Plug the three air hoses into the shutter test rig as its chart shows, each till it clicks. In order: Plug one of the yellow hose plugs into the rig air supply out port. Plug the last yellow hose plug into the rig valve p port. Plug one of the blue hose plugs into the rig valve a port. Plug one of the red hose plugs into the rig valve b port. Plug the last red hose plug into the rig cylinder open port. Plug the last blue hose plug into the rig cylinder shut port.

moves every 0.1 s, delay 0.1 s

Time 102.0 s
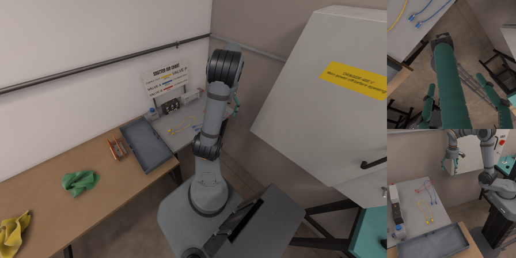C551 R544634393501600500578500563128e523543341 E461551

hold
B500500496
B500500484
B500500469
B500500455
B500500443
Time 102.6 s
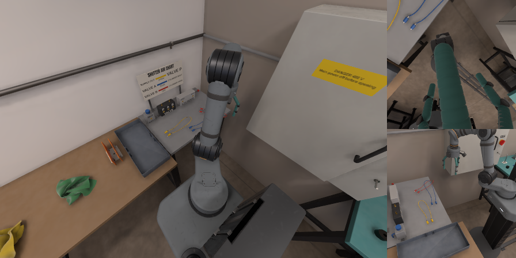C551 R544634393501600500578499563128e523543341 E461551

B500500434
B500500428
B500500427
B500500430
B500500437
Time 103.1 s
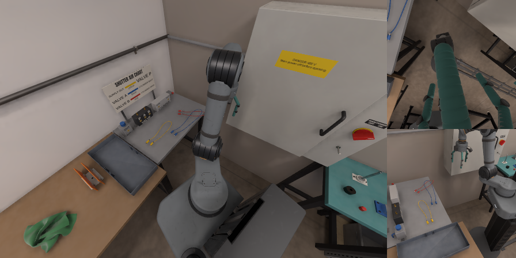C551 R544634393500600500578500563128e523543341 E461551

B500500446
B500500458
B500500473
B500500488
hold
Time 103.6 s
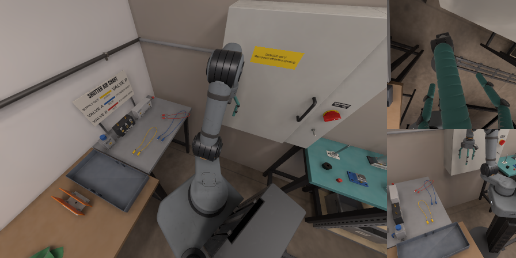C551 R544634393500600500578500563128e523543341 E461551

hold
hold
hold
hold
R500503500
R500507500e500508500
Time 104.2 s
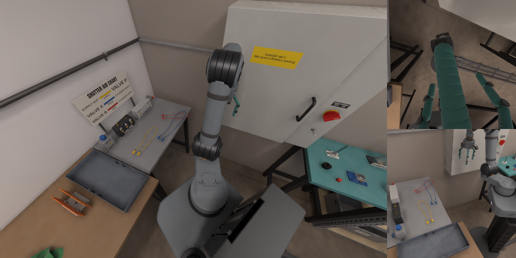C551 R544634393501600500578500563128e523543341 E461551

R500513500e500515499
R500518500e500520499
R500523500e500521501
R500528500e500522502
R500525500e500521501
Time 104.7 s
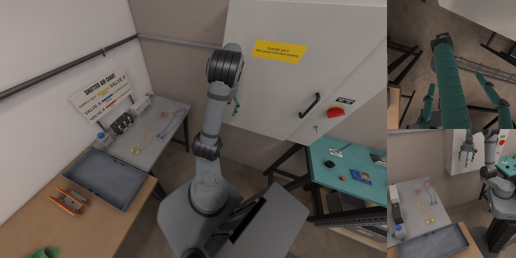C551 R544635393500600500578500563128e523544341 E461551

R500521500e500520500
R500520500e500520500
R500519500e500520500
R500520500e500520500
R500520500e500520499
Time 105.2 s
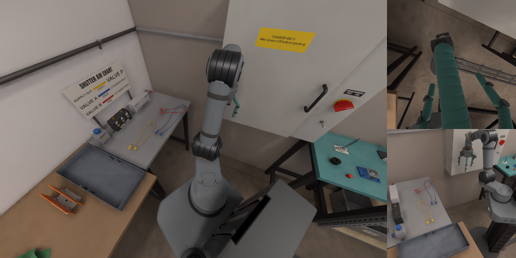C551 R544636393501600500578500563128e523544341 E461551

R500520500e500521500
R500520500e500521500
R500521500e500521500
R500521500e500521500
R500521500e500521500
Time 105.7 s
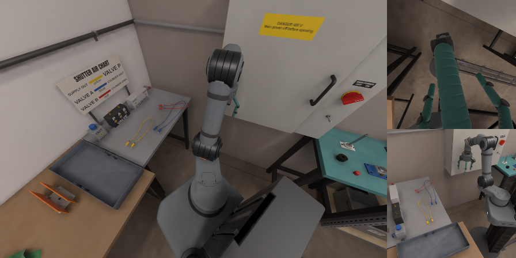C551 R544636393501600500578500563128e523544341 E461551

R500520500e500521499
R500521500e500521500
R500520500e500521500
R500519500e500521499
R500516500e500521498
